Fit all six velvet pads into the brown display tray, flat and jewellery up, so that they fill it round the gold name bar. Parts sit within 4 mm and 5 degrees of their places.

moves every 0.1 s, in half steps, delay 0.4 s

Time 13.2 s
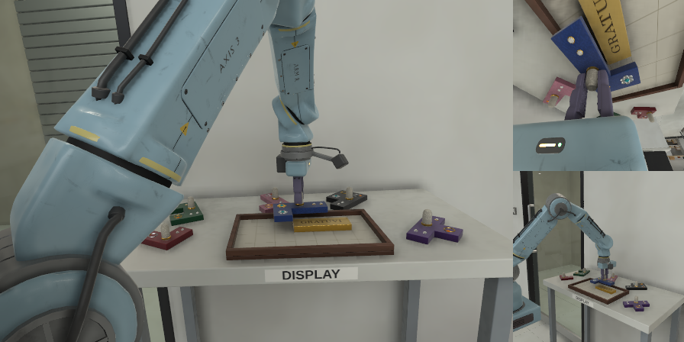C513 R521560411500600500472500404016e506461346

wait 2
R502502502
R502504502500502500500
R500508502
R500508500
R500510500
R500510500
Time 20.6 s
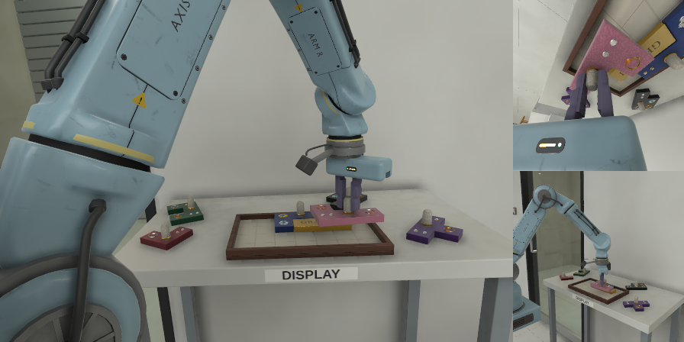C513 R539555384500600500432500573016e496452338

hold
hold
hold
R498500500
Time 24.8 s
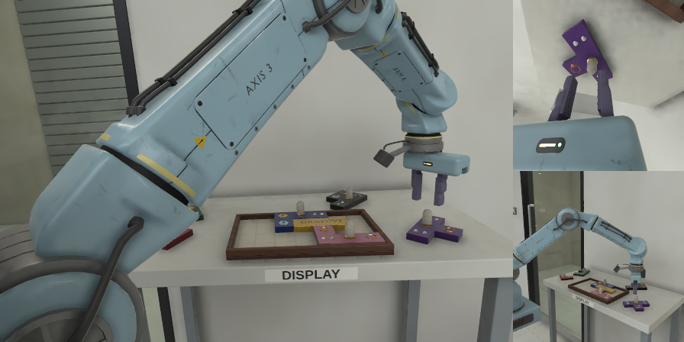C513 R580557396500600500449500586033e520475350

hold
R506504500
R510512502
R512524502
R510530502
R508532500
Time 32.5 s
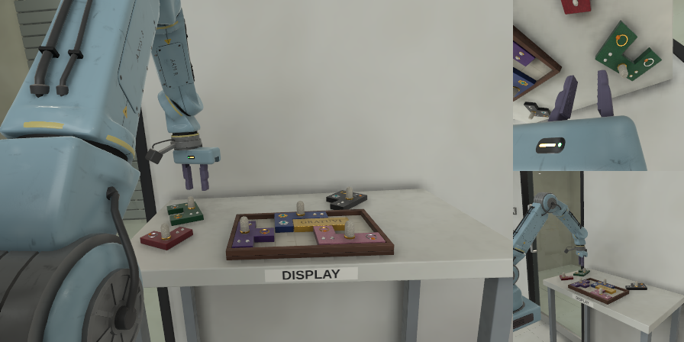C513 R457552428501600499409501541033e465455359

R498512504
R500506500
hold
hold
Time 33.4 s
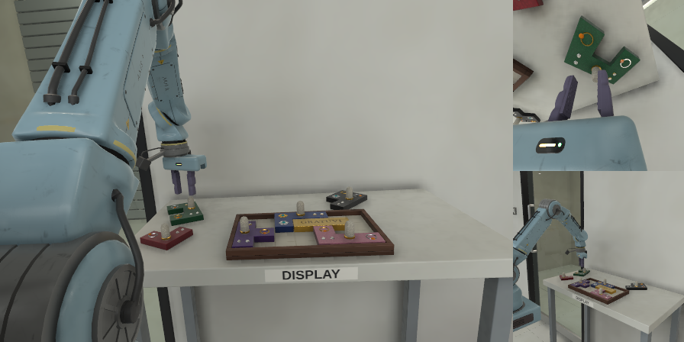C513 R450558436500600500410500543033e460463368

R509532520
R506532508e509518516
R504524500
R502518498500500500478
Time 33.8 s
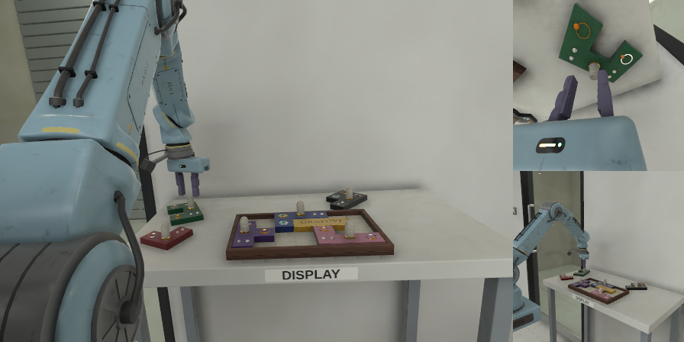C513 R452561440500600500410500543033e460466371

R500510498
R500506500
hold
hold
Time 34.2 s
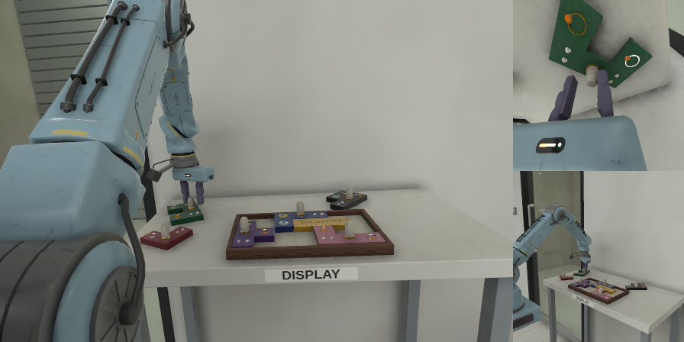C513 R453567442500600500410500543032e462470375

R500488500
R502470500
R508438496502502500490
R522416491500506500500
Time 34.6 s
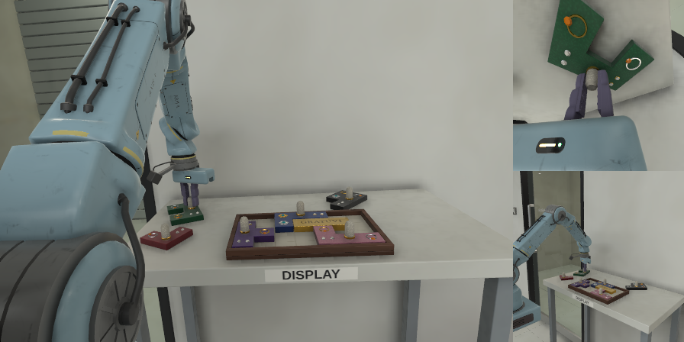C513 R453568442500600500410500543016e462470376

R557420476500510500500
R591442465500512500500
R612468456500514500500
R616490454500514500500
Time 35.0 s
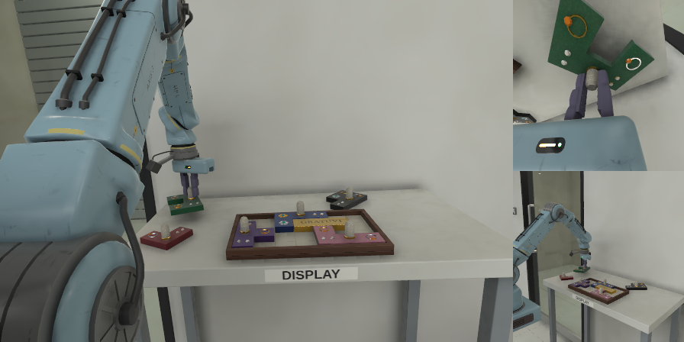C513 R454558441500600500410500544016e462467372

R620498453500514500500
R620498453500514500500
R622500453498514500500
R618502454498514500500
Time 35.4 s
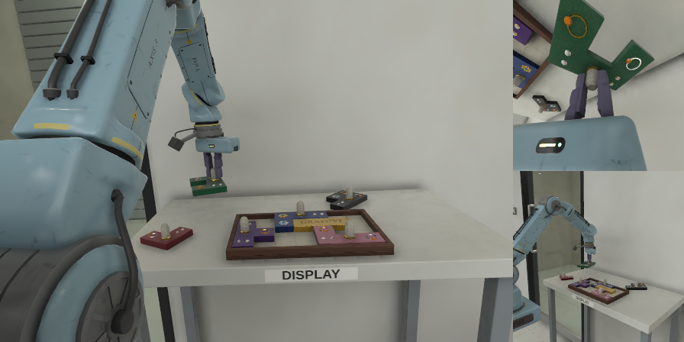C513 R474548433500600501415500552016e469459362

R618500454500514500500e553500474
R620498453500514500500
R620498453500514500500
R620500453500516498500
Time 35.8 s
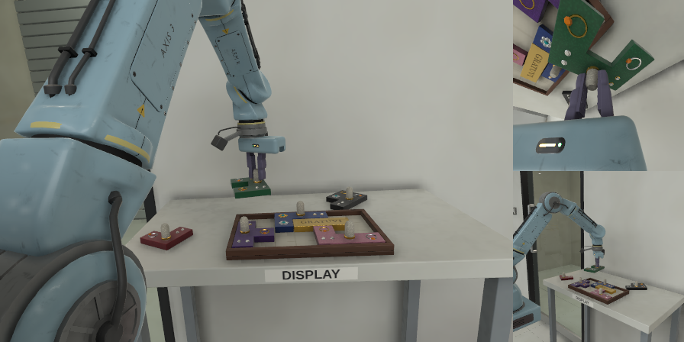C513 R501548423500600500421500561016e479456356

R618504452500514498500
R612512456500512500500
R585532467500510500500
R557548478500506500500
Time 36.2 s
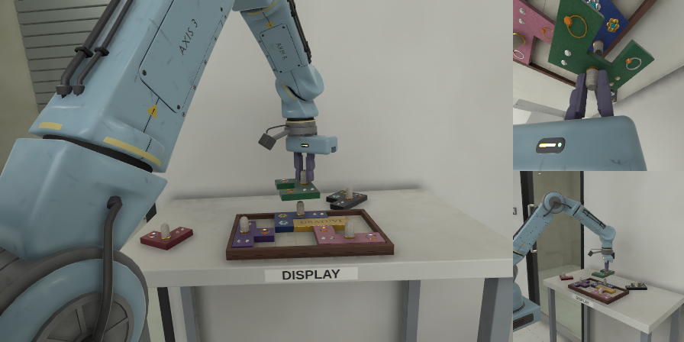C513 R524548414500600500427500568016e491457351

R528548489
R510538496
R500522500
R498510500
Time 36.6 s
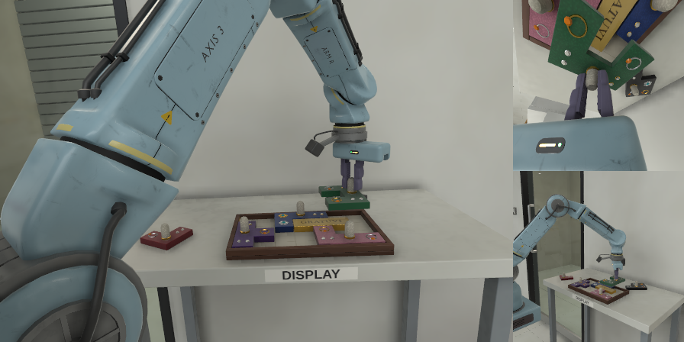C513 R548552404500600500434500575016e502461349

R498504500
hold
hold
hold
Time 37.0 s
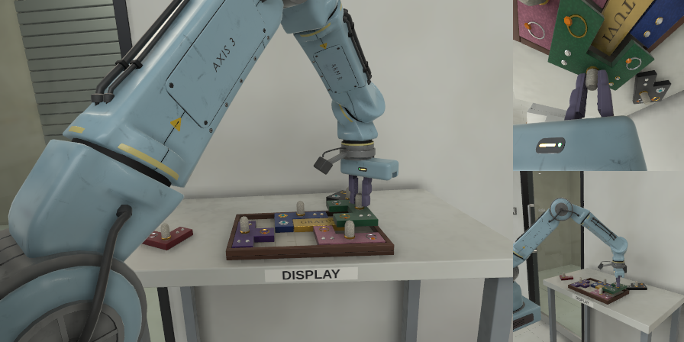C513 R551559403500600500434500575016e506464351

hold
R500500498500502500500
R500502496
R500506496
R500508498
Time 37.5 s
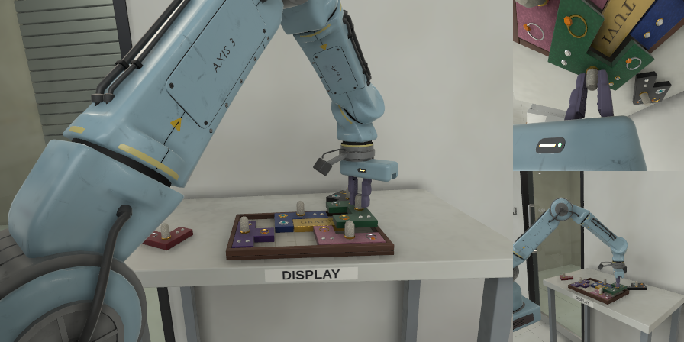C513 R550560403500600500434500575016e506464351

R500510500
R500510500
R500510500
R500510500
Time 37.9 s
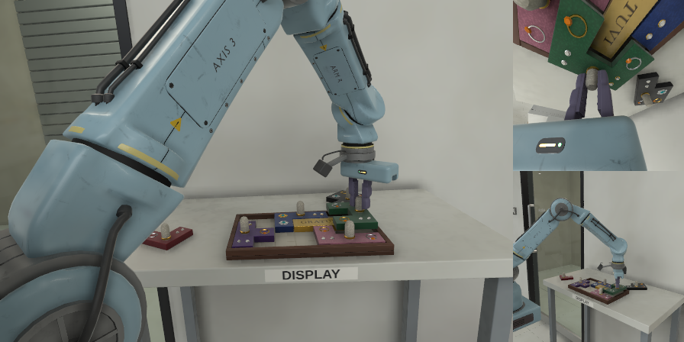C513 R550561403500600500435500576016e506464351

R500510500
R500510502
R500508502
R500508500
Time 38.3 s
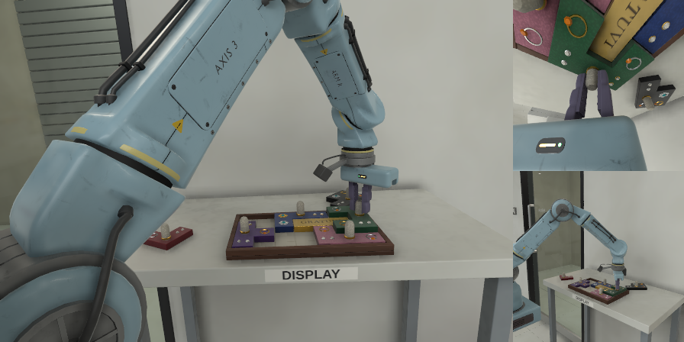C513 R550563403500600500435500576016e506465352

hold
R500502500
hold
hold
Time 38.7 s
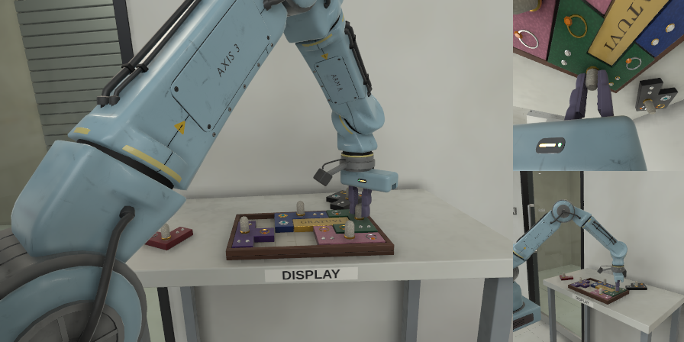C513 R550565403500600500435500576016e507466353

R500502500500500500510
R500502500500500500509
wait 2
R500490502
R496474504
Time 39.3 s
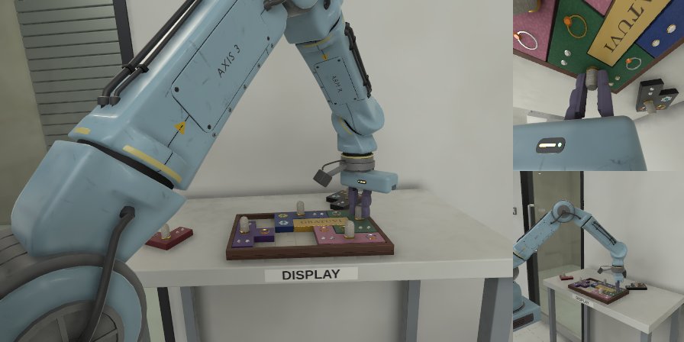C513 R550566403500600500435500576019e507467353

R496458506
R498448506
R501452518500500500508
R503464538500502500500
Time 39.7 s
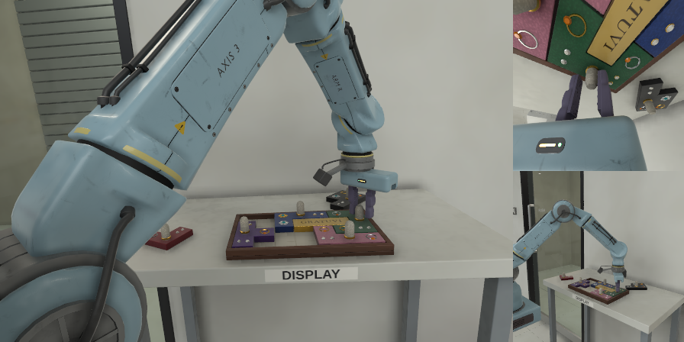C513 R550564403500600500435500576025e507466353

R503482566500504500500
R507494588500506500500
R508500602500506500500
R510504602500506500500
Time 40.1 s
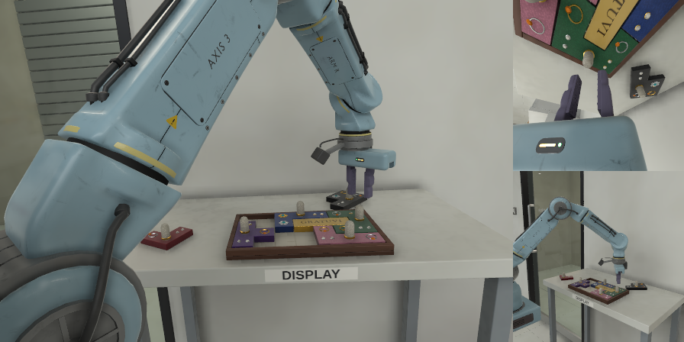C513 R550554406500600500435500576030e504463351

R509506588500506500500
R505512572500506500500
R502516550502504500500
R503520526
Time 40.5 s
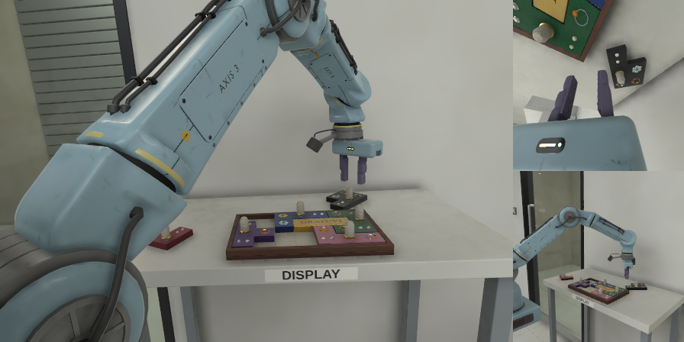C513 R551552425500600500438500579033e505473362

R504518508
R502512502
R500506500
hold
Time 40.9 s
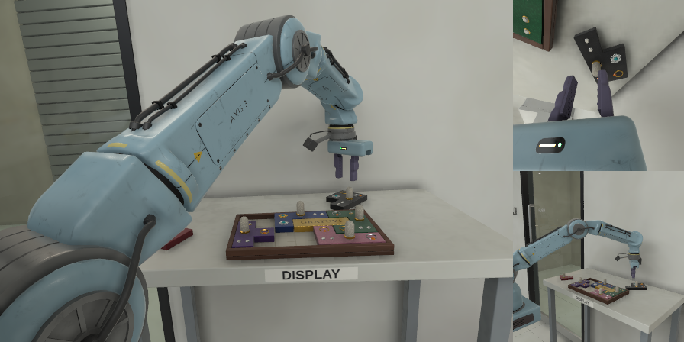C513 R552555439500600500441500581033e507487373

hold
R506504504
R512510508
R518522513
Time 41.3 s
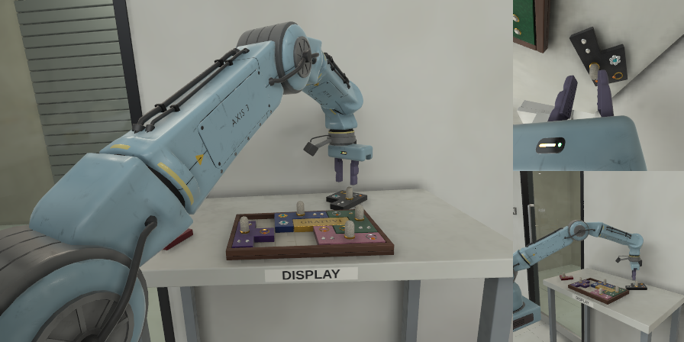C513 R553558440500600500441500581033e507489374

R520530513
R516534509
R508532502
R502524498
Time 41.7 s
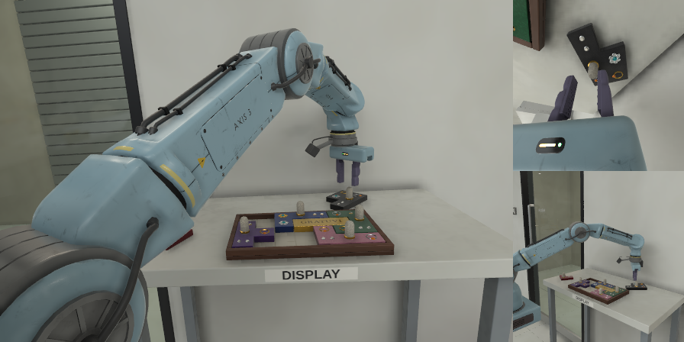C513 R554559441500600500441500581033e508491375

R500518498500500500478
R500510498
R502506500
hold
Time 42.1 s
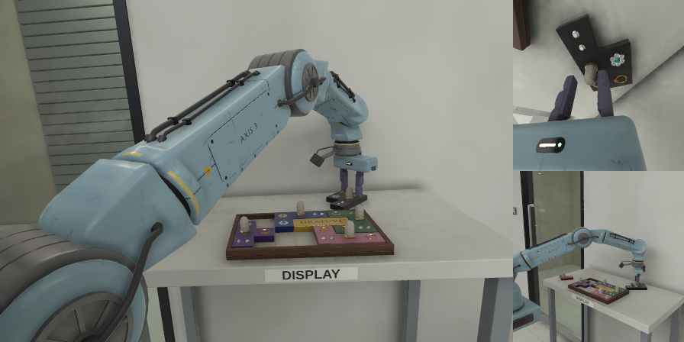C513 R557566442500600500441500581033e510498377

hold
hold
hold
R500488500500500500490
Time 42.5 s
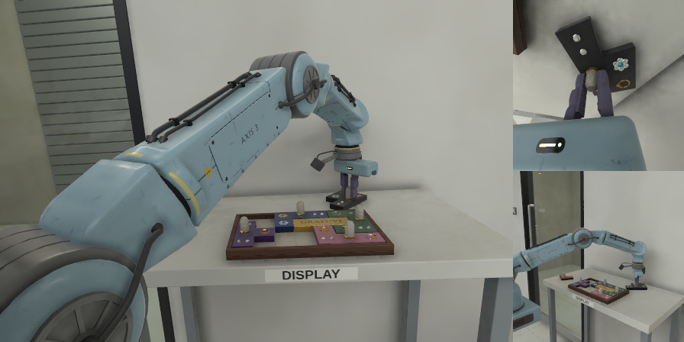C513 R557568442500600500441500581016e511499377

R498470498
R494440494500506500500
R489422486500512500500
R473430465500516500500e479422463
R458450448500520500500
R450462438500524500500
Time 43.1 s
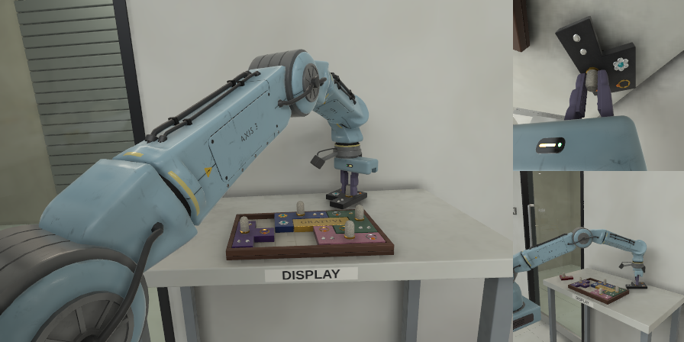C513 R557565442500600500441500581016e510497377

R443478432500526500500
R439492426500528500500
R431498417498530502500
R423500409498532502500
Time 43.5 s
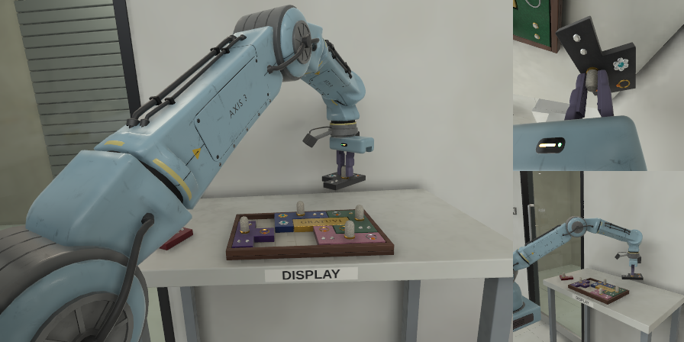C513 R553552437500600500449500586016e506482370

R422500403500532500500
R422500401500532500500
R424504403498532502500
R425510409498532502500
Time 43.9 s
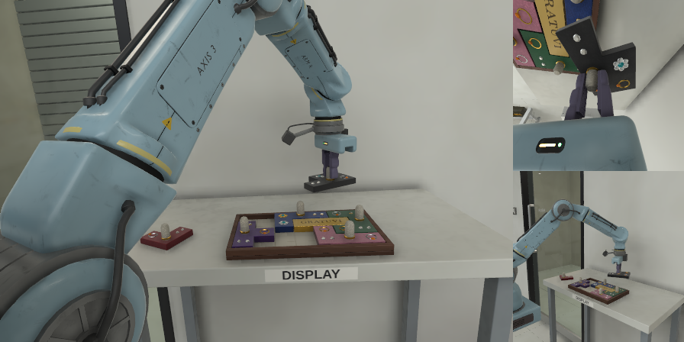C513 R538548419500600500471500596016e495463358

R437526426498530500500
R458544448498526500500
R479548473498516502500
R492540490500508500500
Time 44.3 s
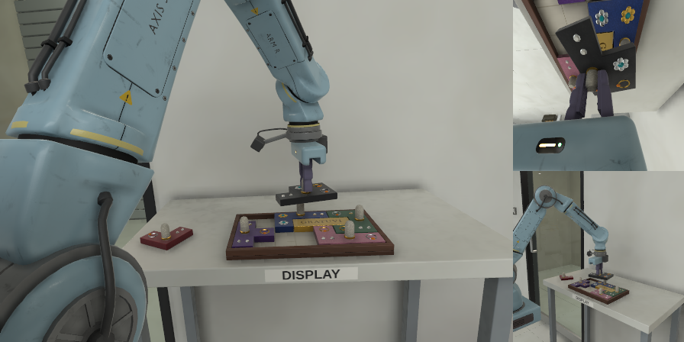C513 R521549398500600501495499600016e482450344

R500526498
R500514502500502500500
R500504500
R500502500
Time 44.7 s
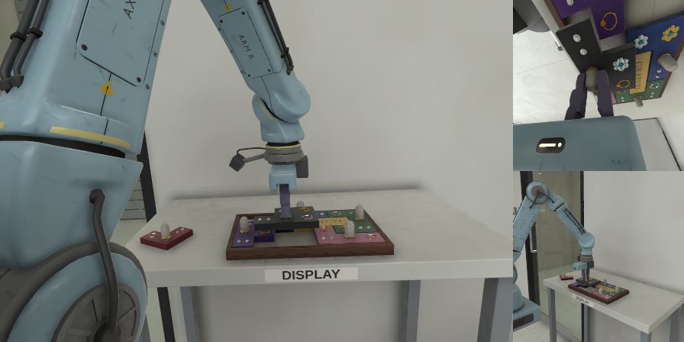C513 R511557386500600500514500599016e477447340

hold
hold
hold
R500500500500498500500
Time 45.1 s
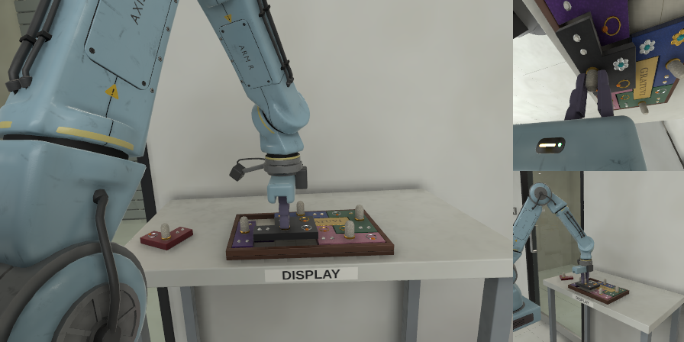C513 R511560386500600500516500599016e478448342

R500502500500496500500
R500504498500496500500
R500506498
R500508500
R500510500
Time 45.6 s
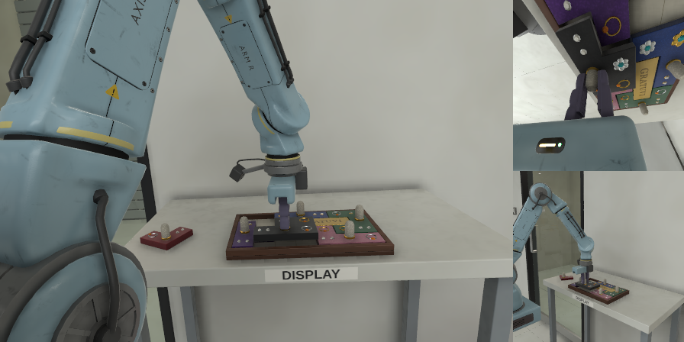C513 R511561386500600500515500599016e478448342

R500508500
R500508500
R500498500
R500498500
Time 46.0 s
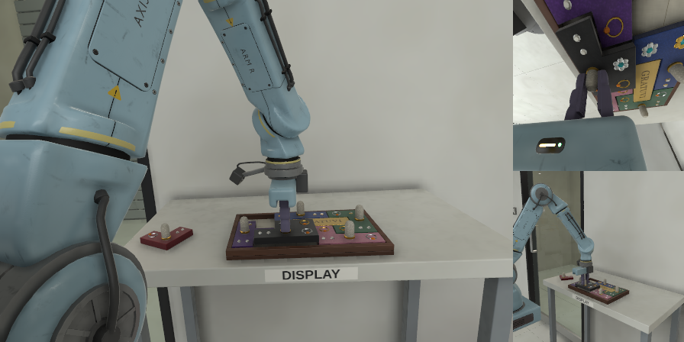C513 R511562385500600500514500599016e479449343

hold
hold
hold
hold
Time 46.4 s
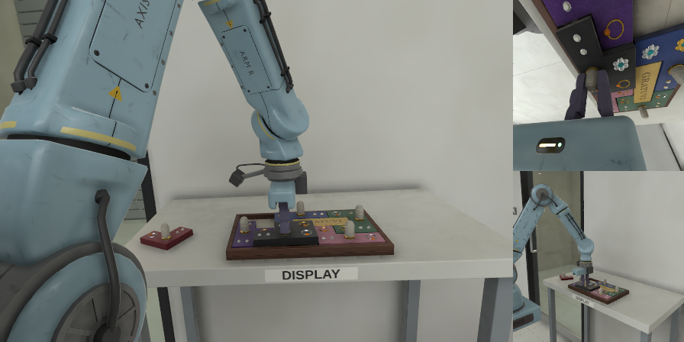C513 R511563385501600500514500599016e479449344

hold
R498496502
R498496502500502500500
R498500500
R500504500
R500508500
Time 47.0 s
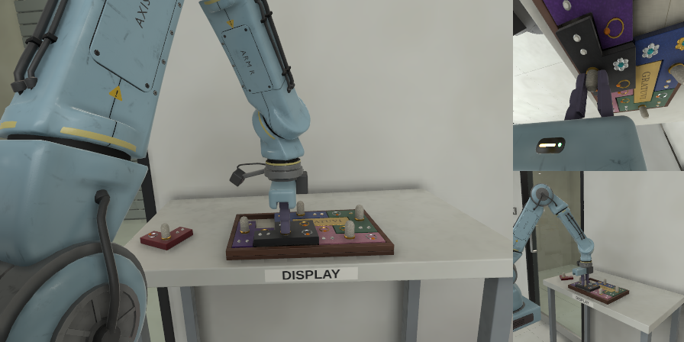C513 R511563385500600500514500599016e479449344

R500510500
R500510500
R500508500
R500510500
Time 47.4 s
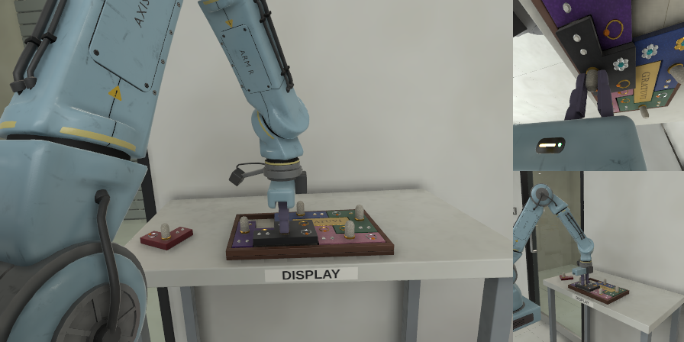C513 R511563386500600500515500599016e479449344

hold
R500504500
hold
hold
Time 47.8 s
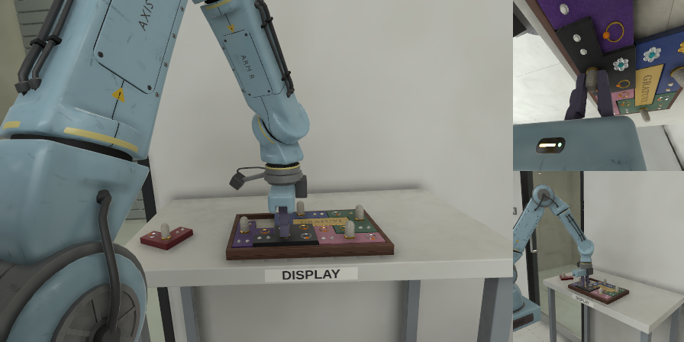C513 R511565386500600500515500599016e480450345

R500500500500500500510
R500500500500500500509
hold
hold
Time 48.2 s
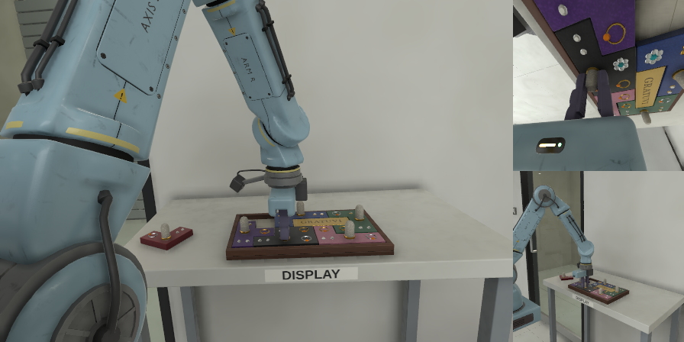C513 R511566386500600500515500599016e480450346

R500498500
R500484504
R500466506
R498452504
R494446504500500500508
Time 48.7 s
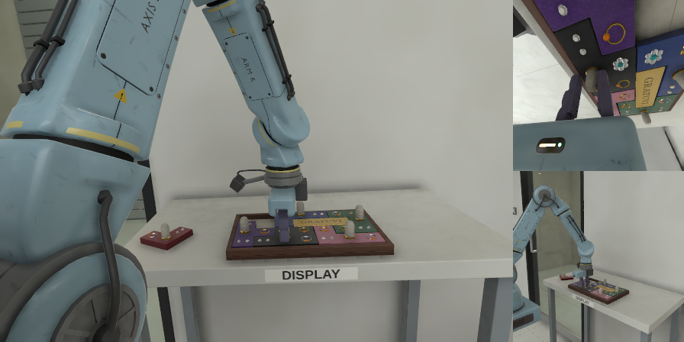C513 R511566386500600500515500599025e480450346

R472458507
R446474510500498500500
R417486515500496500500
R399496518
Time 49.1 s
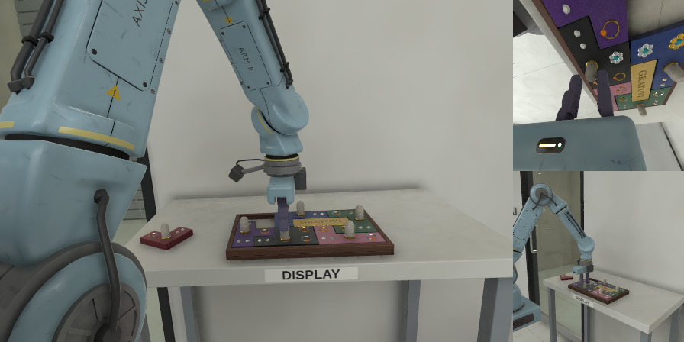C513 R511561386500600500515500599025e478448342

R389500522500496500500
R385500522500496500500
R387500520500496500500
R387500520500496500500
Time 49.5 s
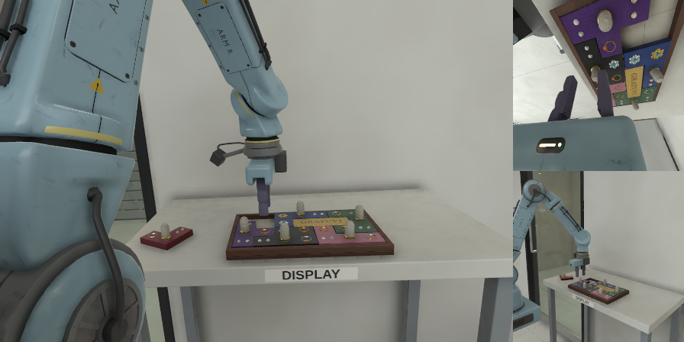C513 R499553389500600500513500599033e471445337

R391502520500496500500
R397504520500496502500
R413508517
R432514511500498500500
